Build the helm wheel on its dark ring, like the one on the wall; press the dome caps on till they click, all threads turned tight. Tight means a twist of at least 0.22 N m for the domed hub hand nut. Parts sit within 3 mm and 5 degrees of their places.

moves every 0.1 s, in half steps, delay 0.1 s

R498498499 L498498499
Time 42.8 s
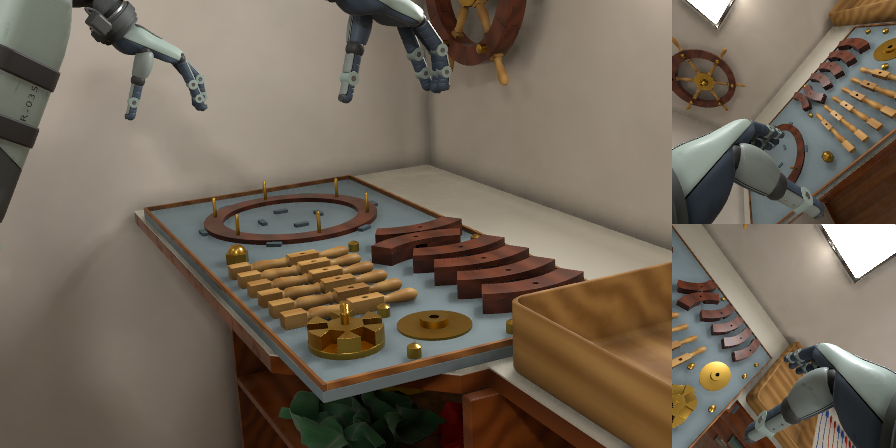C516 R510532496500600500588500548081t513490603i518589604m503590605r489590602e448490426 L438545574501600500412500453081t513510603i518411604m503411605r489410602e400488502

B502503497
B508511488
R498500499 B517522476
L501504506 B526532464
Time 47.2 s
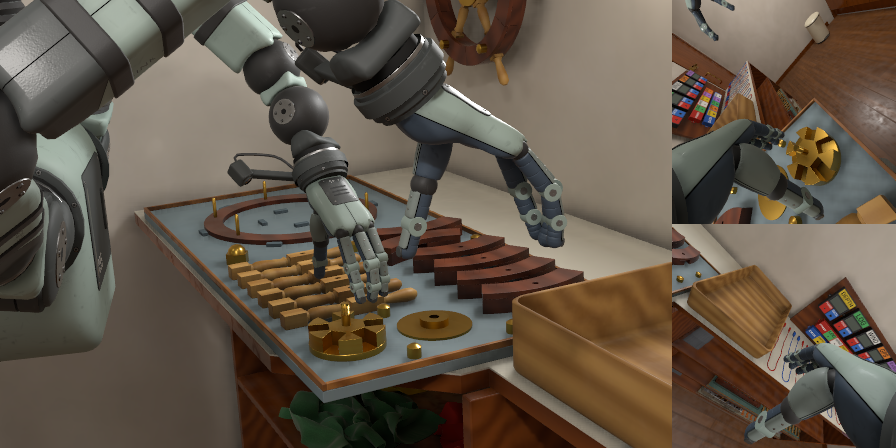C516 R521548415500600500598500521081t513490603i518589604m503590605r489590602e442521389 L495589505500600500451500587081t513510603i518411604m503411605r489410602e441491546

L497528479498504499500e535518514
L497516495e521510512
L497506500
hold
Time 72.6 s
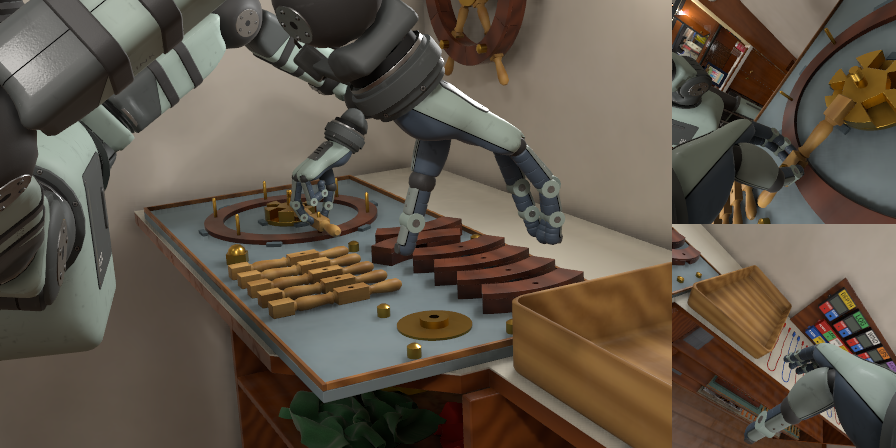C516 R521548416500600500598500521081t513490603i518589604m503590605r489590602e441521389 L484597615502600496592499540013t514473604i520448605m506448605r492464547e460517590

L497510500503502500500
hold
hold
hold
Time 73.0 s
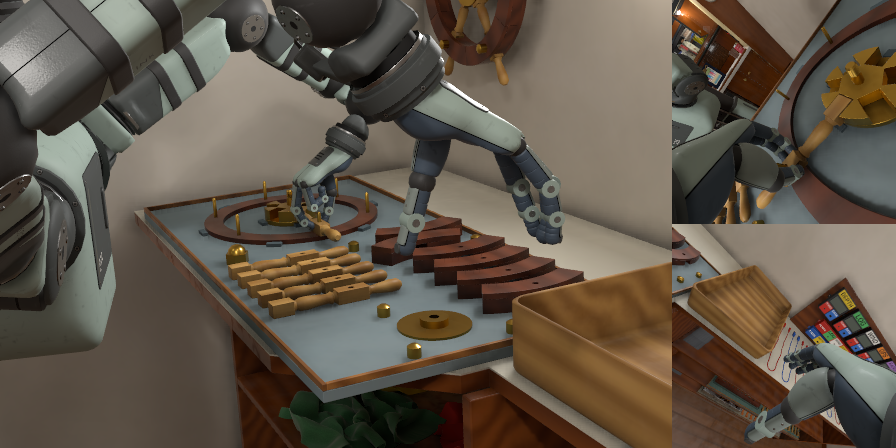C516 R521548416500600500598500521081t513490603i518589604m503590605r489590602e441521389 L484598615502600498592499539013t514473604i520448605m506448605r492464547e462517588

L497502500t501489497i499505499m499506498
Lt500497500i500501500m500501500
Lt500501500i500499500m500499500
hold
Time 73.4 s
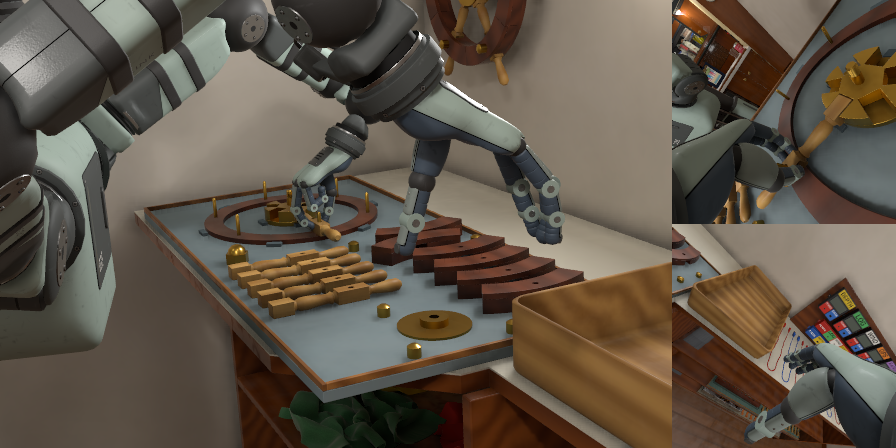C516 R521548416500600500598500521081t513490603i518589604m503590605r489590602e441521389 L484598615502600498592499539015t514475605i521447605m506448605r492464547e462517588

L497500500t500500499i500499500m500499500
L497496500t500500499i500499500m500499500
L498484499t500503500i500496500m500496500
L499472494500496500500t500506500i500494500m500494500r500501503
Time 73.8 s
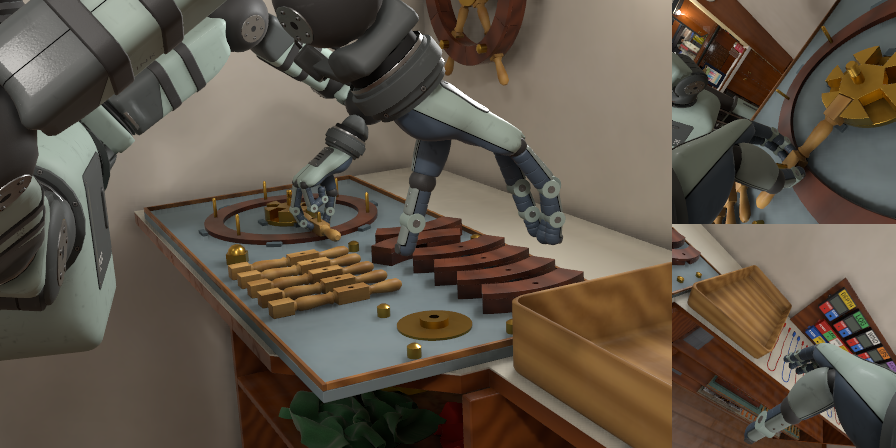C516 R521548416500600500598500521081t513490603i518589604m503590605r489590602e441521389 L484598615502600498592499539018t514476604i521446605m506446605r492464547e461517588

L503464469500480500500t499505500r500502505
L507466438499462502500i499498500m499497500r500502505
L511478412499448502500r500501505
L514492399500440503500
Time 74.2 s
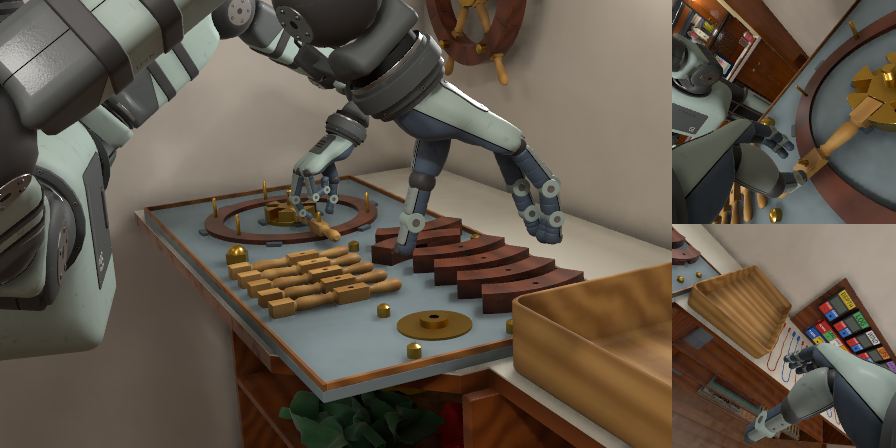C516 R521547416500600500598500521081t513490603i518589604m503590605r489590602e441521389 L486592606502600498583500555028t513481604i520440605m506440605r492466552e454510590

L516500393502436501500r500500503
L516500393500434500500
L513500394498434499500
L513500394497436500500
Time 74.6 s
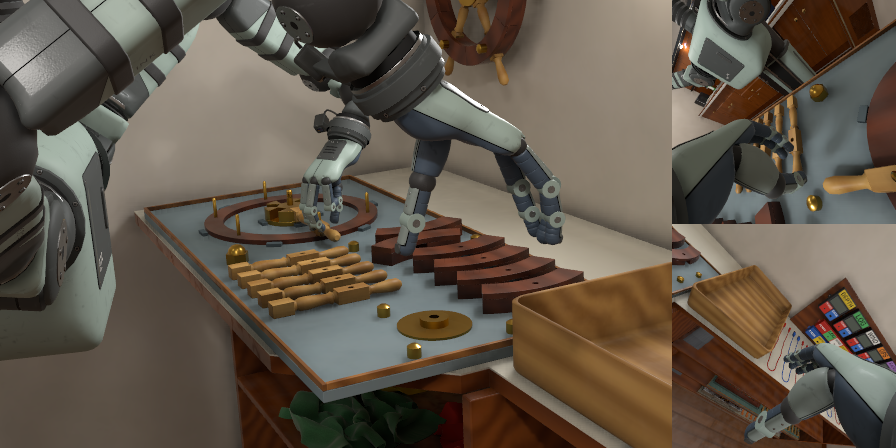C516 R521548416500600500598500521081t513490603i518589604m503590605r489590602e442521389 L489591584501600499550500587028t513481604i520441605m505440605r492467555e449503589

L516500393499436502500
L516500393500434500500
L516500393500436500500e481476476
L515500395500436500500e486478473
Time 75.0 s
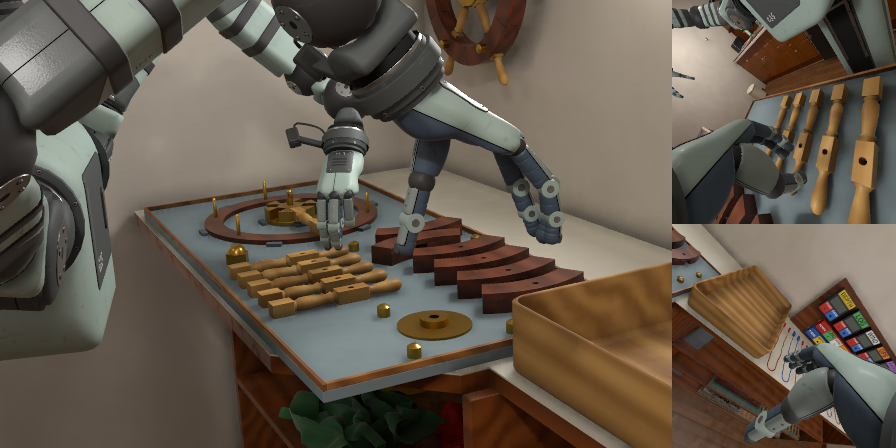C516 R521548416500600500598500521081t513490603i518589604m503590605r489590602e442521389 L493592561500600500505500600028t513481604i520441605m505440605r492467556e444498584

L514502405500440500500
L512506417498448499500
L508516444498466499500
L503522471498482499500
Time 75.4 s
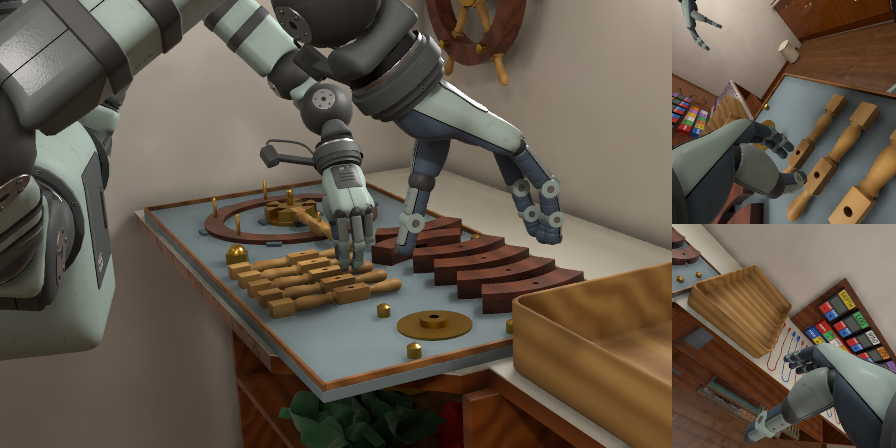C516 R521548415500600500598500521081t513490603i518589604m503590605r489590602e442521389 L496593542500600500466500594028t513481604i520441605m505440605r492467556e444495577

L501516490
L500506500500498500500
hold
hold
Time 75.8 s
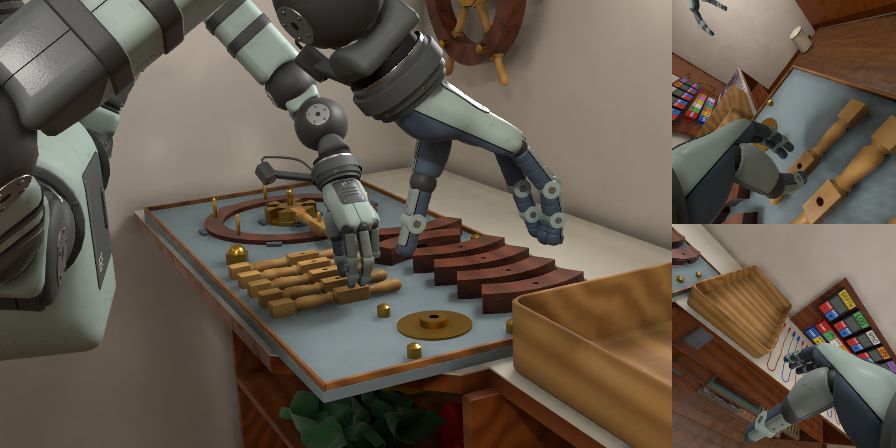C516 R521548416500600500598500521081t513490603i518589604m503590605r489590602e442521389 L497596539500600500461500592028t513481604i520441605m505440605r492467556e446495576

L497504503
L496510505500500497500
L497516503
L497520503
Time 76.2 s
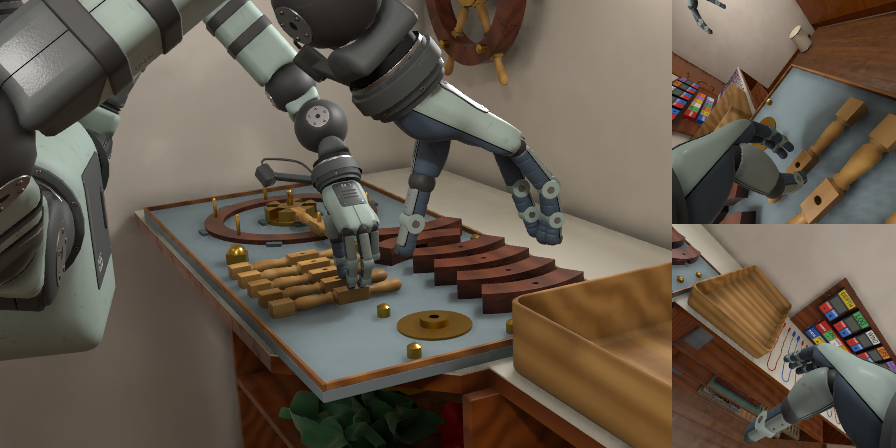C516 R521548415500600500598500521081t513490603i518589604m503590605r489590602e442521389 L497597540501600500461501592028t513481604i520441605m505440605r492467556e447496576

L499518502
L499514502
hold
L496502502
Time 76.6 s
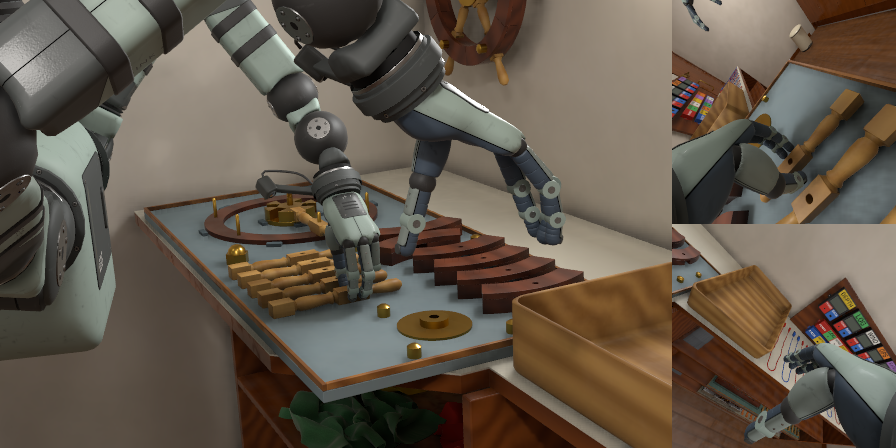C516 R521548415500600500598500521081t513490603i518589604m503590605r489590602e442521389 L497601540501600500461501592028t513481604i520441605m505440605r492467556e449498577

hold
hold
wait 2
Lt499497500i500503500m500504500
Lt499496500i500504500m500505500
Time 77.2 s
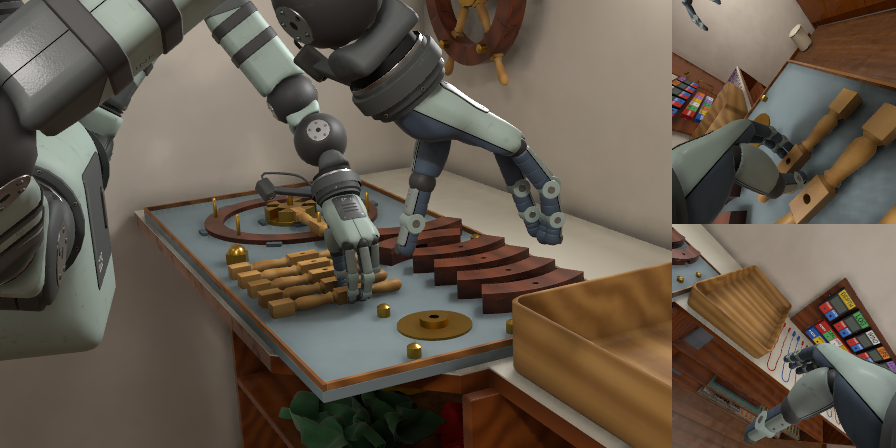C516 R521548415500600500598500521081t513490603i518589604m503590605r489590602e442521389 L497601540501600500461501592027t513480604i520441605m505441605r492467556e449498577

Lt500496500i500504500m500505500
Lt500496500i500505500m500505500
Lt500496500i500505500m500505500
Li500505500m500506500
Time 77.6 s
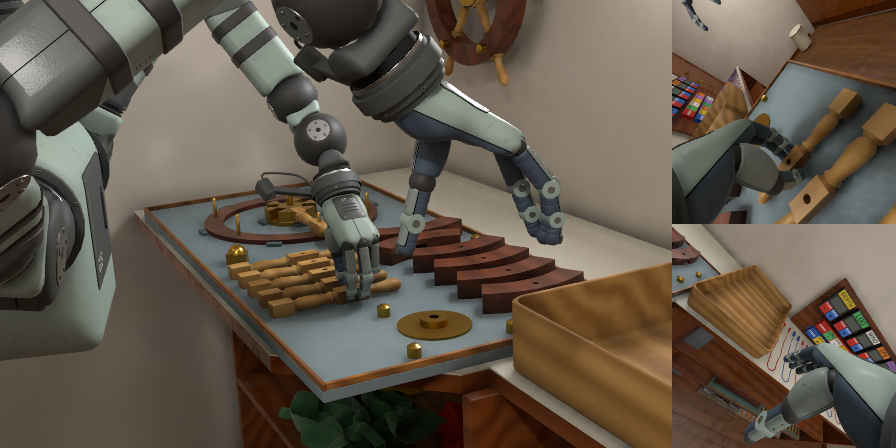C516 R521548415500600500598500521081t513490603i518589604m503590605r489590602e442521389 L497601540501600500461501592017t513476604i520447605m505447606r492467556e449498577

Lt500501500m500503500
Lt501494498i500502499m500503498r500500499
Lt501487496i499504498m500505497r500500498
Lt502481494i499506497m500506496r500500497
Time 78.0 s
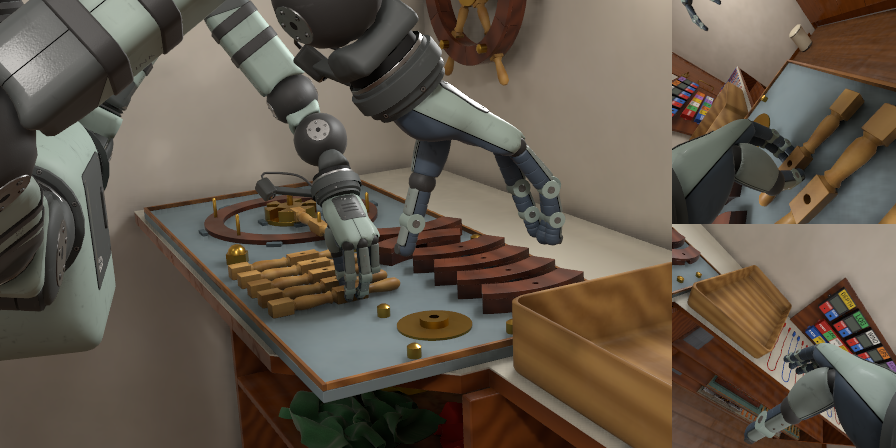C516 R521548415500600500598500521081t513490603i518589604m503590605r489590602e442521389 L497601540501600500461501592015t513476604i520448605m505449605r492466555e449498577

L499498502t501483495m500507497
L499494502i499507498r500500498
L499484502i499508498m499508497r500500498
L497474500r500500498
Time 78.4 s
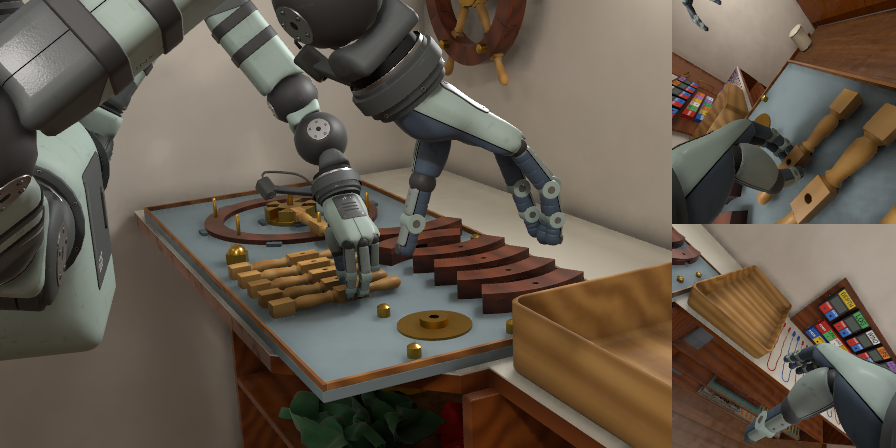C516 R521548415500600500598500521081t513490603i518589604m503590605r489590602e442521389 L497600540501600500461501592013t513474604i520448605m506448605r492466552e448497576

L497458510499494502500r500500498
L495438525497484503500
L493438552497468503500r500500498
L490458578495452503500
